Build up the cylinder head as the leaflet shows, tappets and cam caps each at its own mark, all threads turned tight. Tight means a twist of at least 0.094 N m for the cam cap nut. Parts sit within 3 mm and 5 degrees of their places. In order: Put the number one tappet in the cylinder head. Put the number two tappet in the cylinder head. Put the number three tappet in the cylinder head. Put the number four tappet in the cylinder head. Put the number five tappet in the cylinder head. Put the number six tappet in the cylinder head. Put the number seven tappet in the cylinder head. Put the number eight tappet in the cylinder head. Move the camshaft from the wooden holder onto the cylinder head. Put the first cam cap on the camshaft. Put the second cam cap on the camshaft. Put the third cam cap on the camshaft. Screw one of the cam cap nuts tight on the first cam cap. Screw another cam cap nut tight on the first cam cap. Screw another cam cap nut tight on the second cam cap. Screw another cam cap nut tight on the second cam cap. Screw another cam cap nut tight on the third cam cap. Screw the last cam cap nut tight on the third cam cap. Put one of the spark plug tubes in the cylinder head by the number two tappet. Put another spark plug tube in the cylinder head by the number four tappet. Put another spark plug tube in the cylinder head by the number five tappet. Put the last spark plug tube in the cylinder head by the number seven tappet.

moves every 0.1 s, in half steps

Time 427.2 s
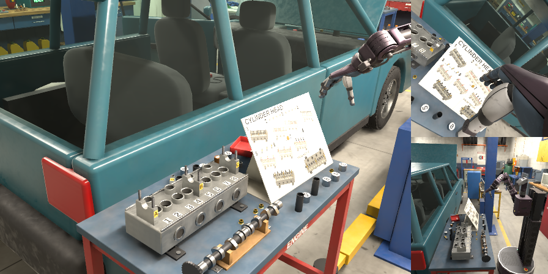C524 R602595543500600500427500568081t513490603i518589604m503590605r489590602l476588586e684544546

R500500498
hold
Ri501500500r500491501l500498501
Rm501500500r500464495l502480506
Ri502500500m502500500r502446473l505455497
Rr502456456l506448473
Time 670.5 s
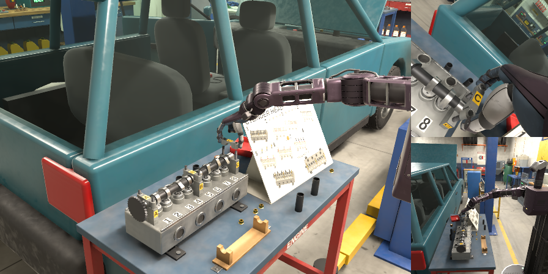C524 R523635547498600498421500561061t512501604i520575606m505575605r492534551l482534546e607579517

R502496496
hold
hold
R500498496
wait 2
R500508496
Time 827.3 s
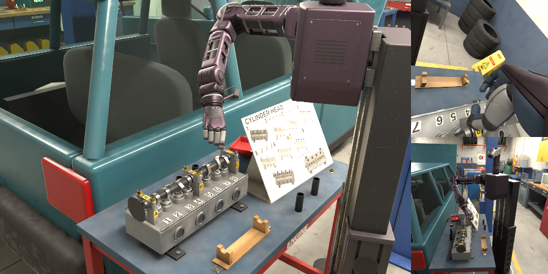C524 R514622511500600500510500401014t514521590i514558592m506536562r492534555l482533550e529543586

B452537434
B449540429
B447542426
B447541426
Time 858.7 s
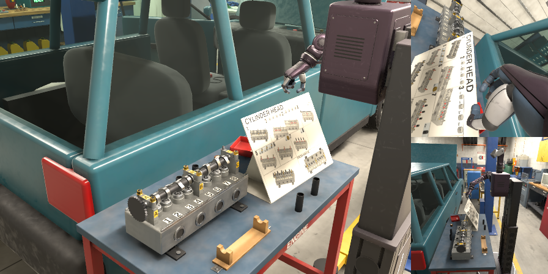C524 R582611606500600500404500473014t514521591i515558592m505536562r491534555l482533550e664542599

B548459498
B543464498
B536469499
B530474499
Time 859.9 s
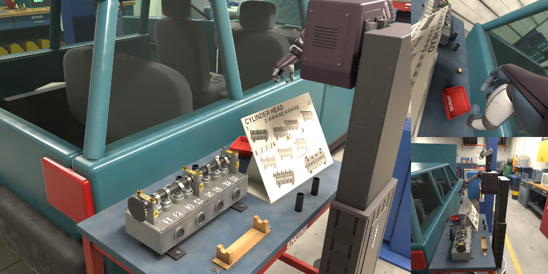C524 R578611634500600500404500473014t514521591i515558592m505536562r491534555l482533550e659542629

hold
hold
hold
R498506498
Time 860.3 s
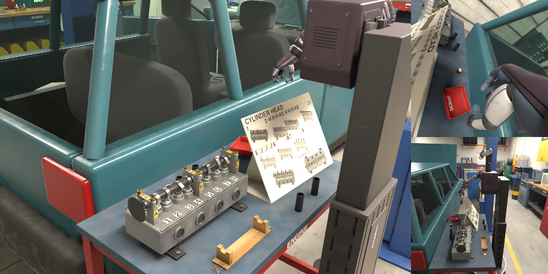C524 R578611634500600500404500473014t514521591i515558592m505536562r491534555l482533550e659542630

R498518500e500518500
R498536498e502536500
R500552498e500550500
R500558498e498550502
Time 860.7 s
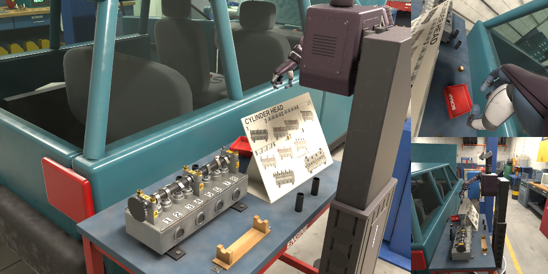C524 R578619634500600500404500473014t514521591i515558592m505536562r491534555l482533550e659548630

R498554498e498548500
R498548498e500548500
R498544498e502548498
R498544498e502548498
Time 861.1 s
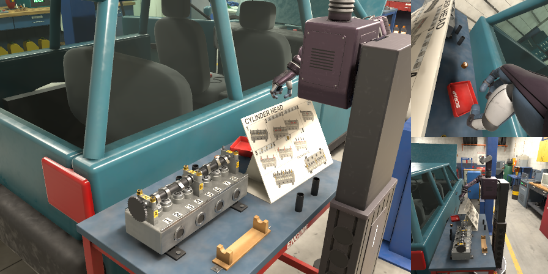C524 R578628634500600500404500473014t514521591i515558592m505536562r491534555l482533550e659557630

R498540498e502546498
R498532498e504542496
hold
hold
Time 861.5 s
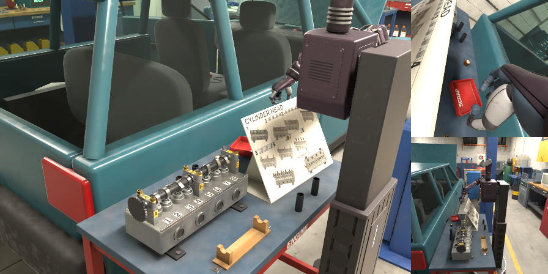C524 R578633634500600500404500473014t514521591i515558592m505536562r491534555l482533550e659565630

hold
hold
hold
R504522520500480498500
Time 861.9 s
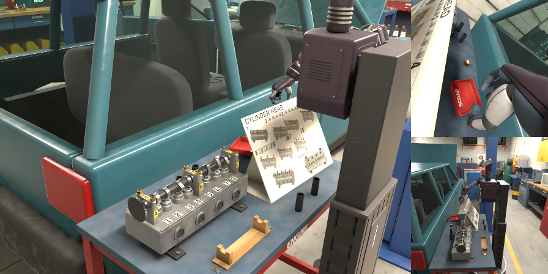C524 R578633634500600500404500473014t514521591i515558592m505536562r491534555l482533550e659564630

R509546544500458498500
R511574562500436498500
R511592566500428500500
R507606556500442502500
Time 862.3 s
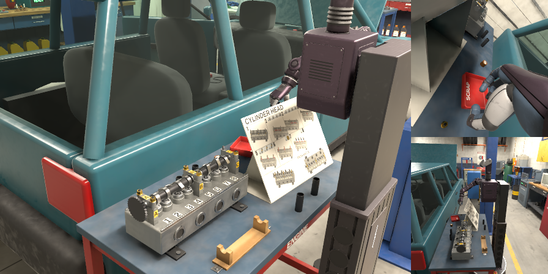C524 R580648645501600500422500438014t514521591i515558592m505536562r491534555l482533550e648568636

R505612542500468502500
R506618526502488500500
R506620514e438566507
R502606506
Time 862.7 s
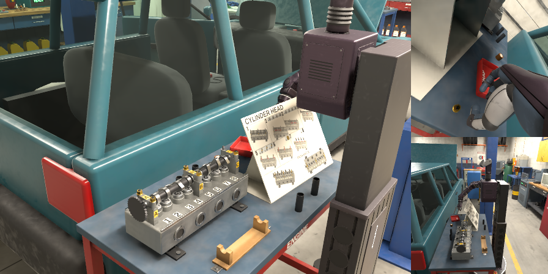C524 R581670650500600499428500431014t514521591i515558592m505536562r491534555l482533550e634579640

R500582502
R500548500
hold
hold
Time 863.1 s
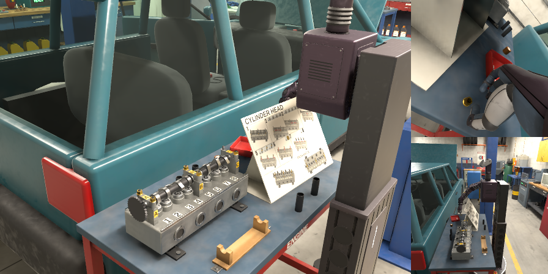C524 R581679651500600500428500431014t514521591i515558592m505536562r491534555l482533550e629587639

hold
hold
hold
R500514496500498500500
R500530496e492532488
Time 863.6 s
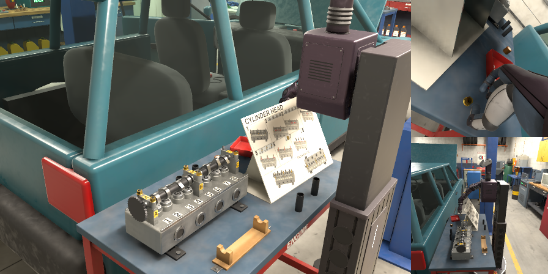C524 R581679651500600500428500431014t514521591i515558592m505536562r491534555l482533550e629587639

R500542494e488544484
R500540496e490542482
R500526496
R500510498502498500500
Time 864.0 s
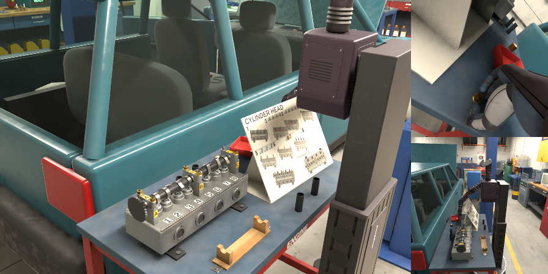C524 R581687650500600500428500430014t514521591i515558591m505536562r491534555l482533550e627594636

hold
Ri499500500
hold
Rt501505500i500495500
hold
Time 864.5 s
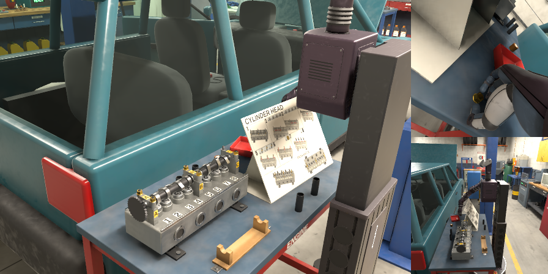C524 R581687650500600500429500430011t514523591i514556591m505536562r491534555l482533550e627594636

hold
Ri500495500
Rt500501500i500495500
Rt500497500i501495500
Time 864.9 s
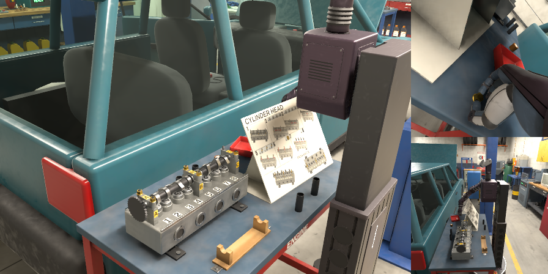C524 R581687650500600500429500430005t514526591i515551592m505536562r491534555l482533550e627594636

Rt500496500i501495500
Ri501495500
Ri500495500
Ri500495500
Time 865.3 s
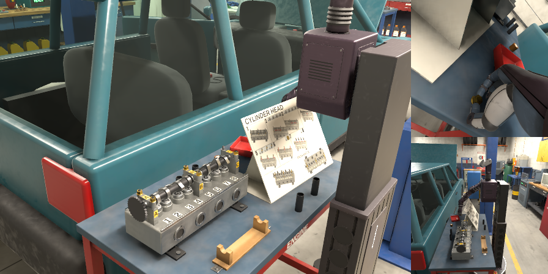C524 R581687650500600500429500430007t514522591i516545592m505536562r491534555l482533550e627594636

Rt500503499i500499499
Rt500505498i500499498m500500498r500500498l501501498
R498484496m500500497
R496454492t500504499i501496498r500500498
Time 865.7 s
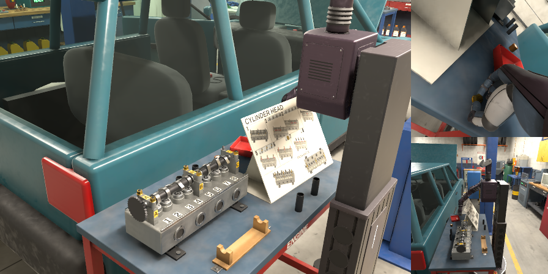C524 R581685650500600500429500430004t515525590i515547592m505536560r491534553l482533548e627594636

R486422482500496500500t500502499m500500497r500500498l500500498
R477402466500488500500m500500497r500500498
R465394451500480500500r500500498l500500498
R461396443498478500500
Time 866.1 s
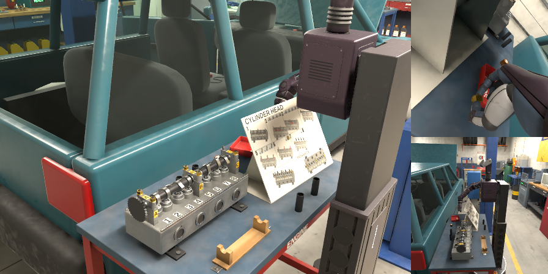C524 R577667644500600501435501424004t515525590i516547592m505536557r492534551l482533546e634583639

R461406447498480500500e512452508
R467422455498484500500m500501499r500501499l500501499e502462508
R478446470500488500500
R490472484
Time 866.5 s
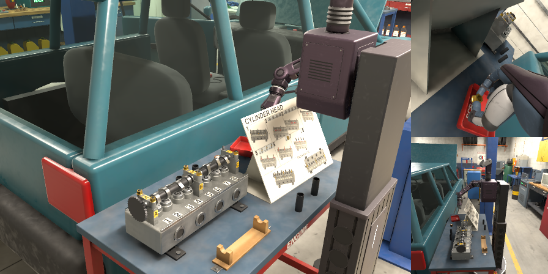C524 R571654636500600501443501418004t515525590i516547592m505537556r492535550l482534545e635575640

hold
hold
hold
B500500504
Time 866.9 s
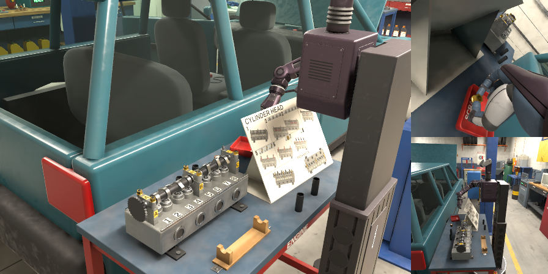C524 R571653636500600501443500418005t515525590i516547592m505537556r492535550l482534545e636575640

R498500496 B499500514
B498501528
B497501543
B497501557
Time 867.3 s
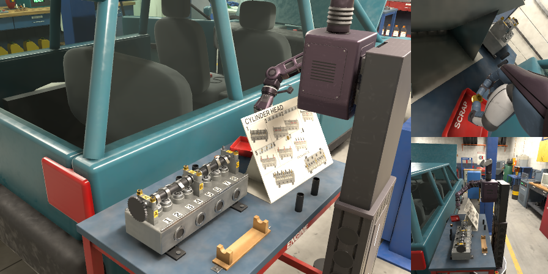C524 R562654632500600500451500413005t515525590i516547592m505537556r492535550l482534545e628575642

B497501567
B496501574
B496501577
B495501577
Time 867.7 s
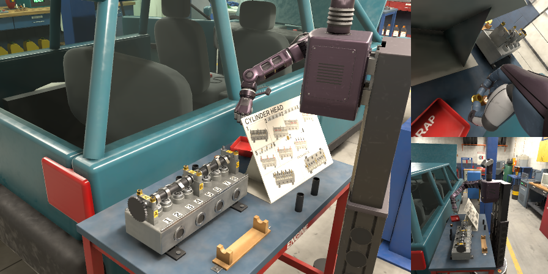C524 R541654620500600500471500404005t515525590i516547592m505537556r492535550l482534545e604575644

B496501572
B496501567
B497500556
B498500544
